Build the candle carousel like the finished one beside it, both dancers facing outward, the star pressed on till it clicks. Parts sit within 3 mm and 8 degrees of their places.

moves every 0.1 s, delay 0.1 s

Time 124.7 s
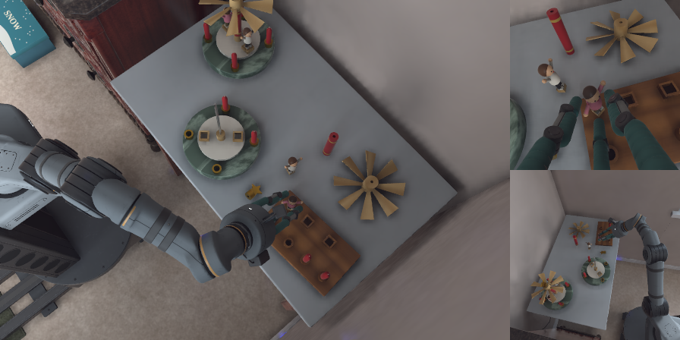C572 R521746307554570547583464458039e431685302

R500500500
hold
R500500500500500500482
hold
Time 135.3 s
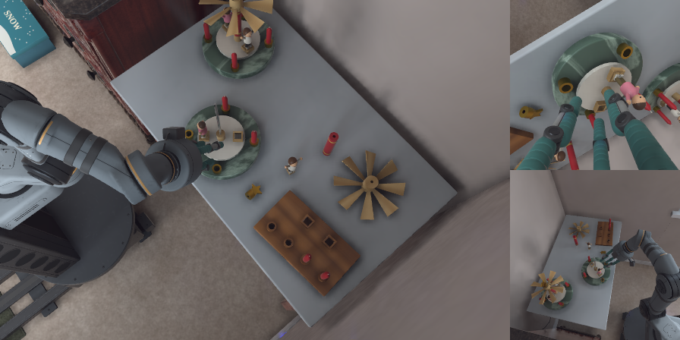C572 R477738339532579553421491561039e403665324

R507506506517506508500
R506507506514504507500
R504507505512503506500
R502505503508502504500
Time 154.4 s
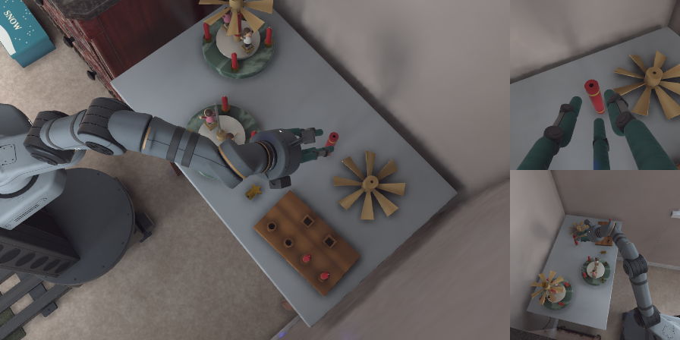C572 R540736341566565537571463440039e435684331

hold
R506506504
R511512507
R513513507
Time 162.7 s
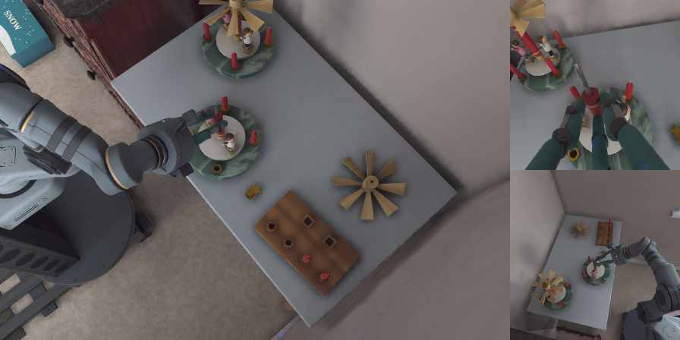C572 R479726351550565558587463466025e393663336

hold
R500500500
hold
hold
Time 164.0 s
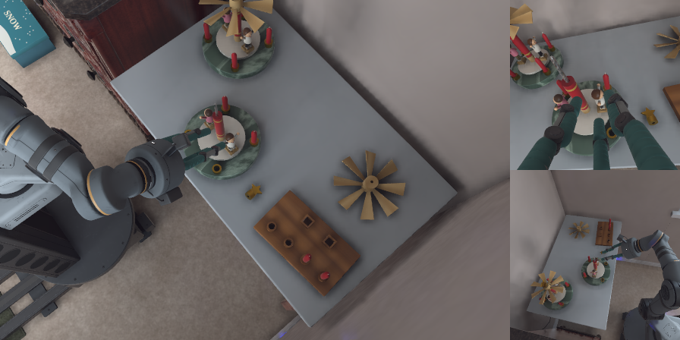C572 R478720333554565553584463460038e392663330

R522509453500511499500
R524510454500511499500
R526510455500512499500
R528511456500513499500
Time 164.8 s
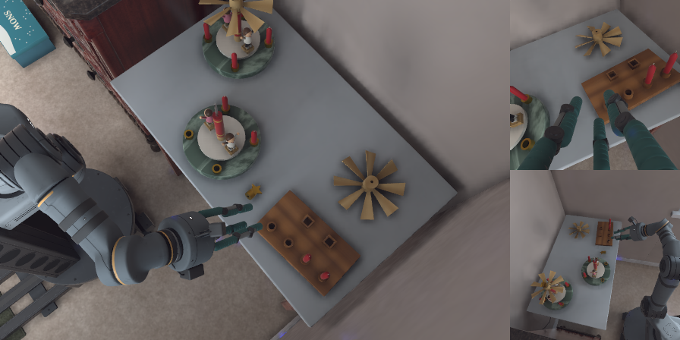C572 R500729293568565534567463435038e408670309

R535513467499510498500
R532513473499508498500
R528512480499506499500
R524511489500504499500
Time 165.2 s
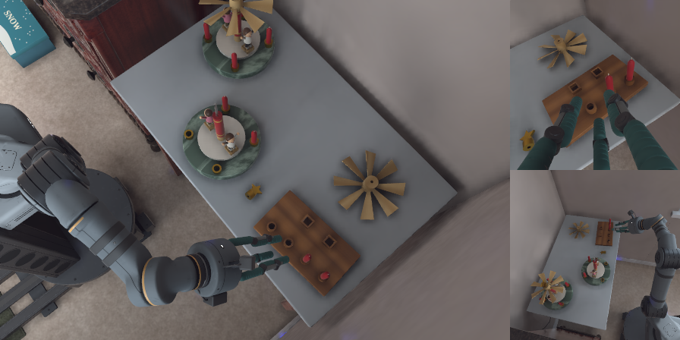C572 R514735278573565524557462427038e418677300

R517509496500503499500
R508504500
R502500501
hold
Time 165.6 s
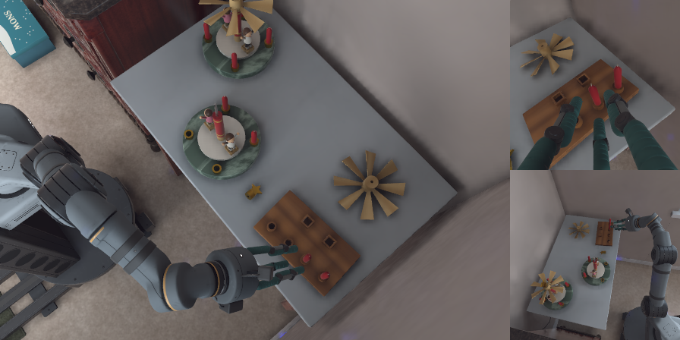C572 R522739275574564521554462425038e423682298

hold
R507505502500500500492
R513510503
R515512504
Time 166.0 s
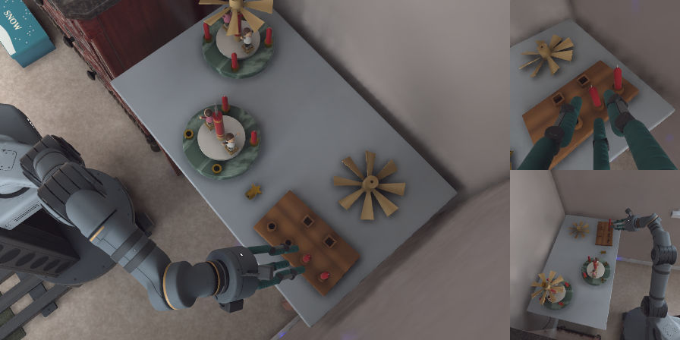C572 R523739275574564521554462425036e424682298

R512510504
R509507503
R506505501
hold
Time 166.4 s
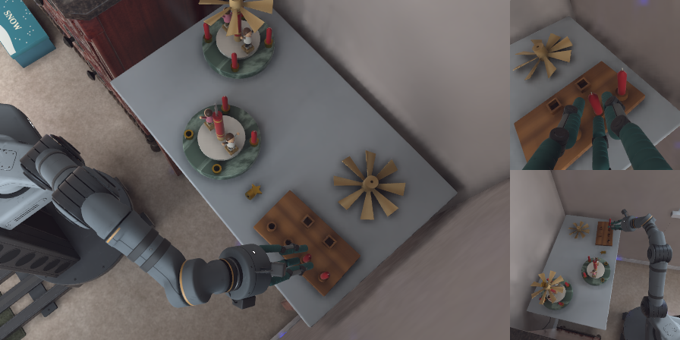C572 R528744277574564521554462425030e428686297

hold
R500500500
hold
R500500500499500500483
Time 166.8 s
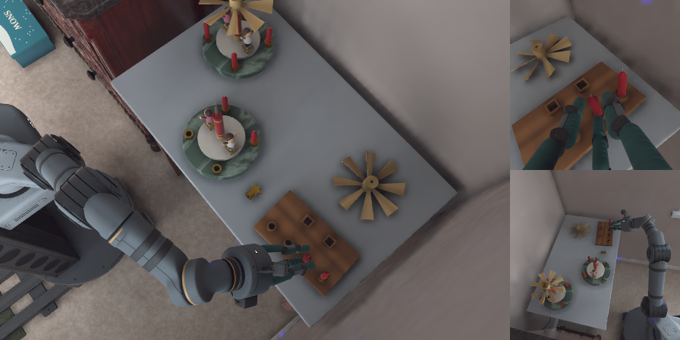C572 R529745277574564521554462425030e428686297

hold
R500500500500500500500
hold
hold
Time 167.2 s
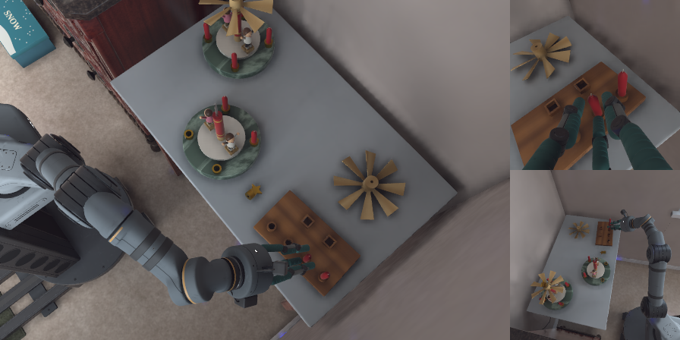C572 R529745277574564520554462425030e428686298

hold
hold
hold
hold
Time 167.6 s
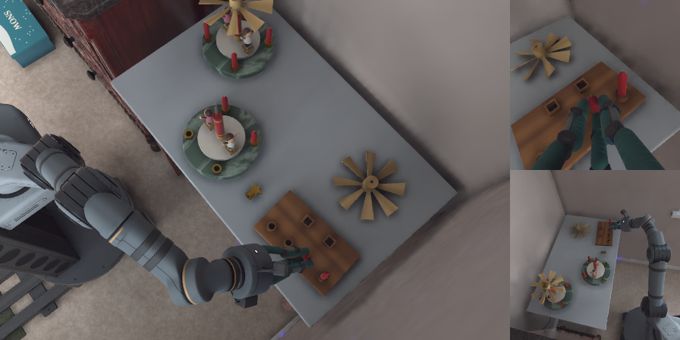C572 R529745277574564520554462425017e428686298

R500500500500500500494
hold
hold
hold
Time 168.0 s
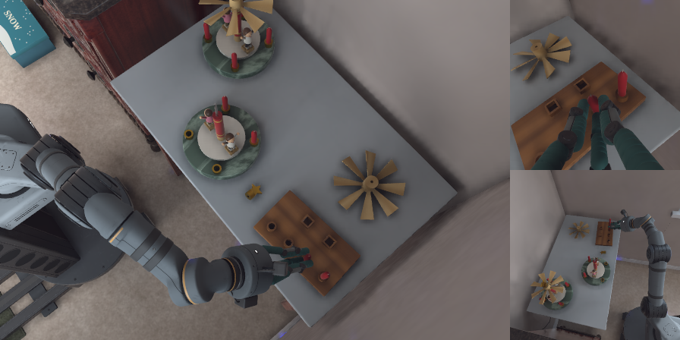C572 R529745277574564520554462425016e428686298

hold
R500498500
R500489500
R499478501
R494469506500499500500
R487466513500497500500
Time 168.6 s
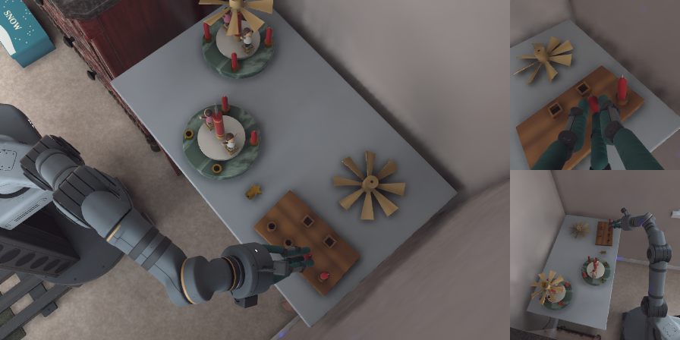C572 R528738277574564520554462425016e426683299

R477472524500495500500
R468483533501493500500
R463492539501492501500
R462497540500491501500
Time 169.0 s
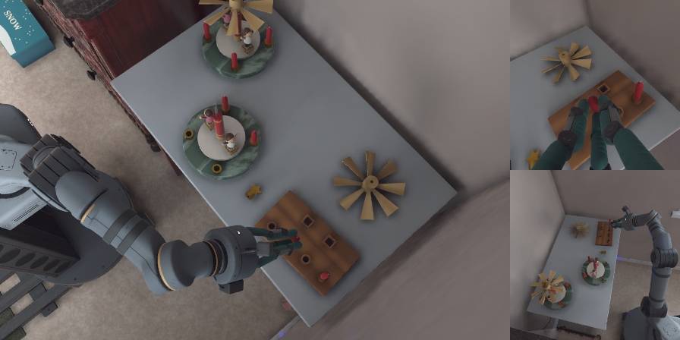C572 R519728286573563525558461428016e419676305

R462500540500490501500
R461502541500489501500
R462504541501489502500
R462506540501489502500
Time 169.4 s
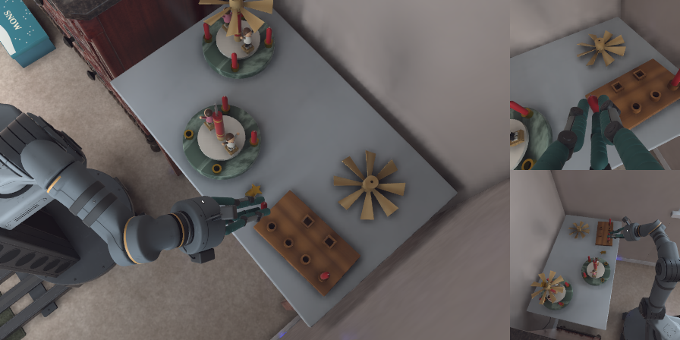C572 R502727304570563534567460437016e407668317

R462508539500490501500
R463509538500491501500
R467512535500492502500
R473514529500493502500
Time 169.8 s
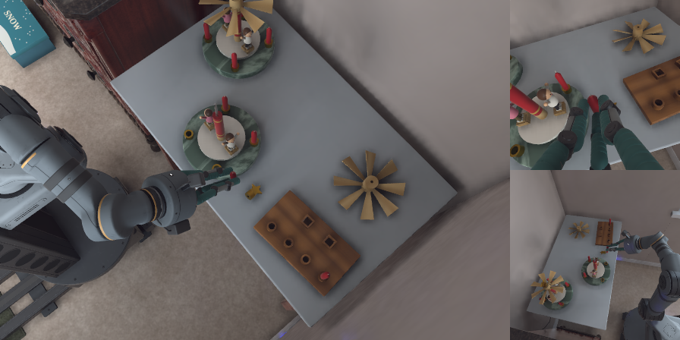C572 R484730323564564544575461447016e395663329

R481517520501495501500
R488517511501497501500
R495511505
hold
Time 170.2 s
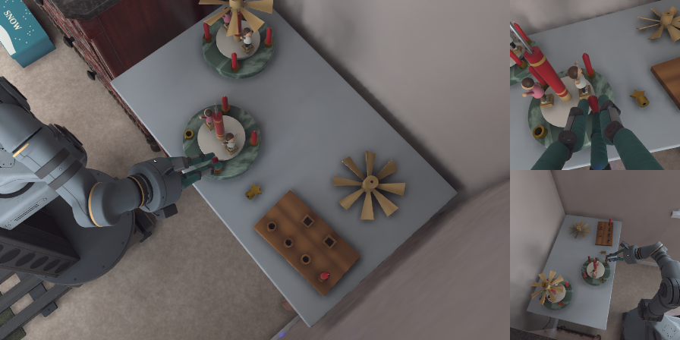C572 R477736330560564548579462451016e393663331

hold
hold
R500501500499500500500
R500502500
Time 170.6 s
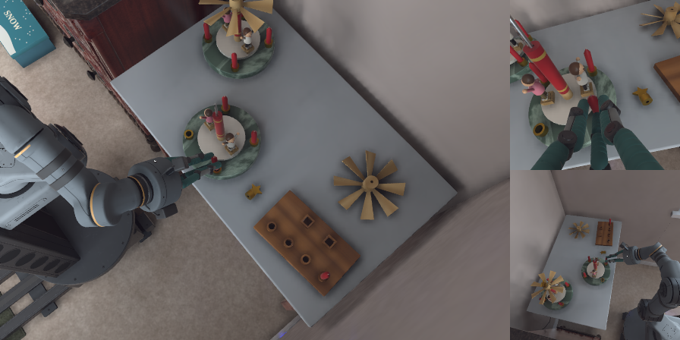C572 R477737331560564548579462452016e394663331

R500503501499500500500
R501504500
R500504500
R500505500
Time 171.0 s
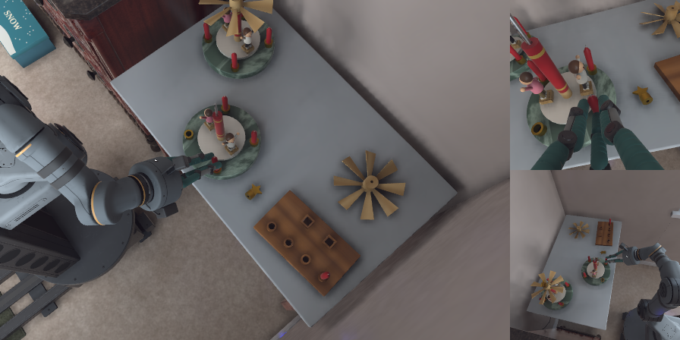C572 R477739331560565547579462452016e394663331

R500505500
R500505500
R500505500
R500505500
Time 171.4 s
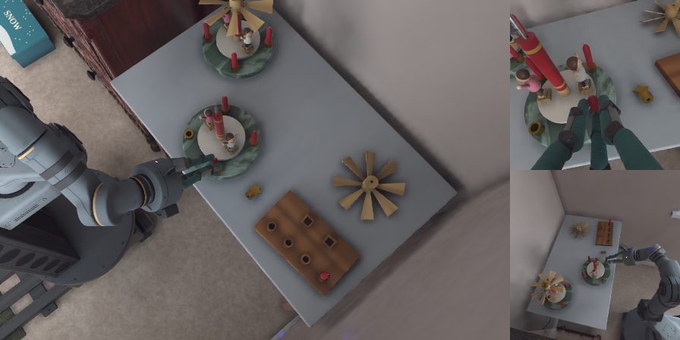C572 R477740331560565547579462452016e395663330

R500505500
R501506500
R501505500
hold
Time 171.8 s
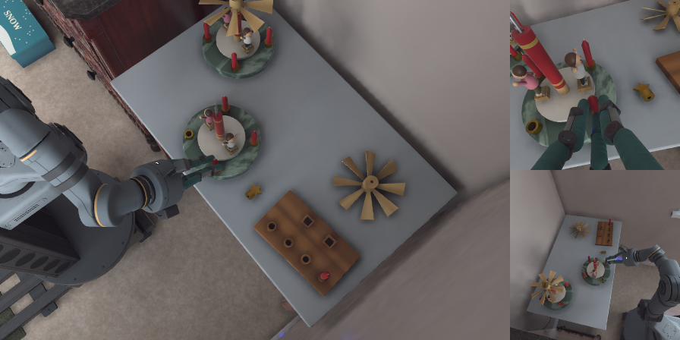C572 R477743331560565547579462452017e396664330

hold
R501500500500500500500
hold
hold
hold
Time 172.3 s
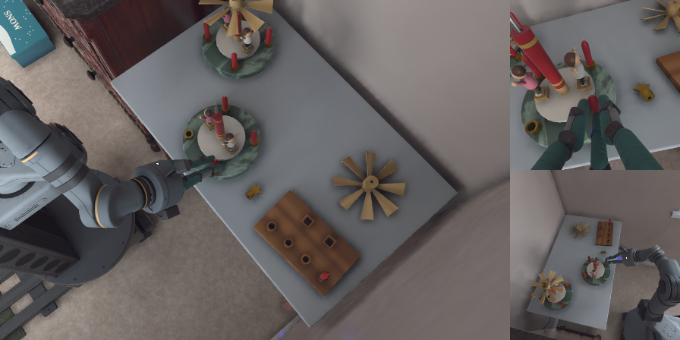C572 R477743331560564548579462452016e396664330

R500500500500500500513
hold
hold
hold
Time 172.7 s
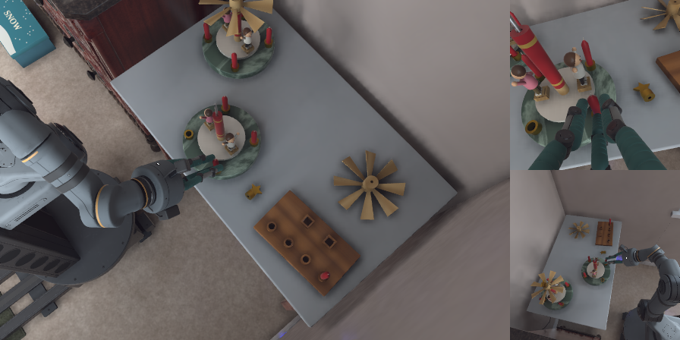C572 R477743331560564548579462452024e396664330

hold
hold
R498498498
R493491494
R493485487500501500500
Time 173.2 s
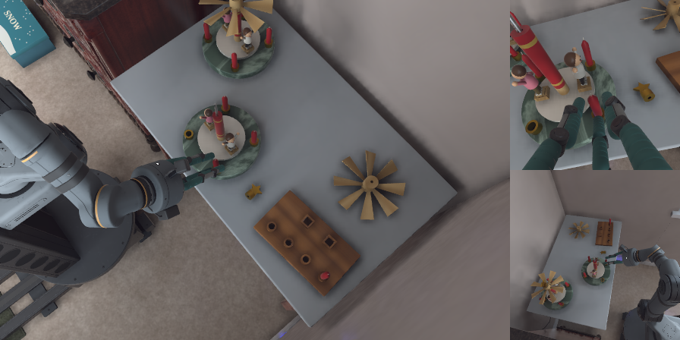C572 R477742331560564548579462452030e395664330

R500483477500503500500
R510485468500505500500
R520489462500507500500
R528493461500509500500
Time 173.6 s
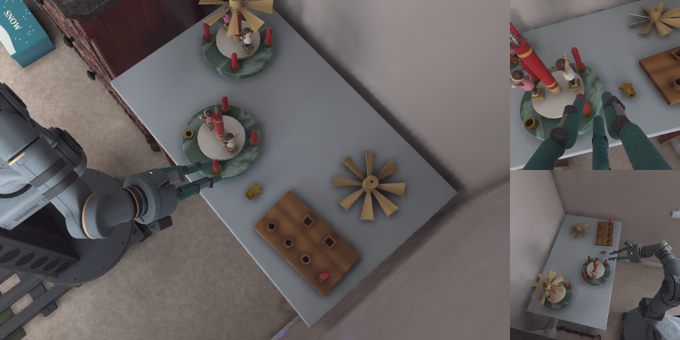C572 R478735319563565544576462448030e395664325

R532496461500510499500
R533497462500511499500
R534498462500512499500
R535499463500513499500
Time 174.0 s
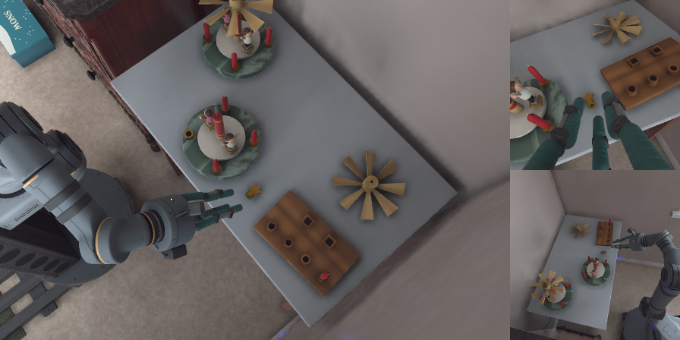C572 R490733304567565536569462438030e401666318

R536500463500513499500
R536501464499512499500
R536502464499512499500
R536502465500512499500
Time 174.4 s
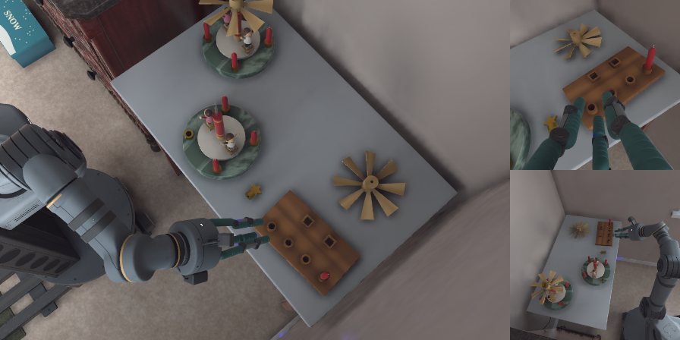C572 R505733287572565524557462427030e411671310

R537504466500511499500
R536505469499510498500
R533506475499508498500
R528507482500506499500
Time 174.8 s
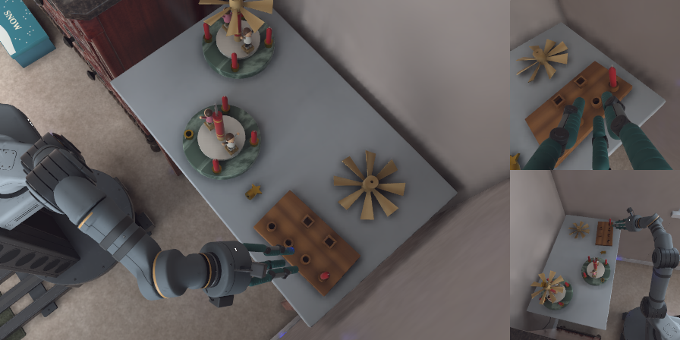C572 R523736271575565511544462419030e423681300

R523509489500504499500
R516508494
R508503499499501499500
hold
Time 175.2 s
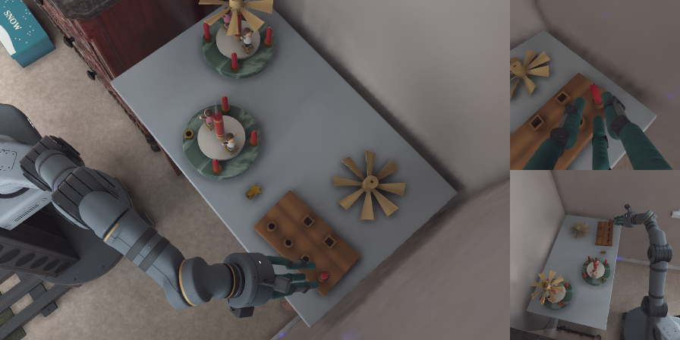C572 R531739267576565508541462417030e428686297

hold
hold
R507506501
R513511501
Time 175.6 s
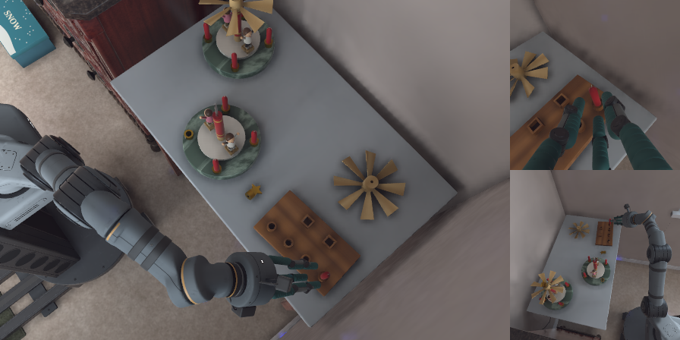C572 R531739267576564507540462417030e428686298

R515513501
R512510501
R509507501
R506504500
